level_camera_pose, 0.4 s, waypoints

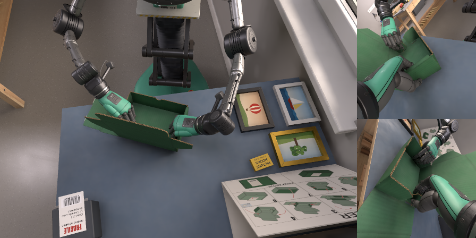R -198 764 323, -1 94 -34, 92 -12 -38, 15, tips 15 32 124, 20 63 125, 3 62 125, -12 62 120, -28 62 109. L 12 781 296, -8 100 2, 96 9 -27, 5, tips 18 -37 123, 20 -56 124, 4 -57 123, -13 -57 121, -28 -58 109. Base. Camera 1626, 0 92 40, 100 0 0
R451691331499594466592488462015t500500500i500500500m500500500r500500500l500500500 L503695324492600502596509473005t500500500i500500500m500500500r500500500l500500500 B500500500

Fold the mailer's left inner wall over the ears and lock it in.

R450682331498594467591488461036t500489501i500510500m500510500r500511502l500512500 L503696324492600502596509474000t499488496i500508497m500503500r500503499l500501500
